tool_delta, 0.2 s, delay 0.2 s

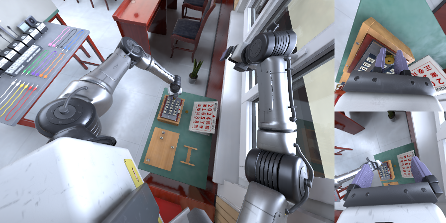R 286 358 372, 5 82 57, 91 19 -36, 94. L 54 776 443, 0 100 0, 98 0 22, 24. Base. Head 57 68. Camera 875, 0 93 37, 100 0 0

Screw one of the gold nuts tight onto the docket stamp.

R500500500 L499504500500500533492 B500500500
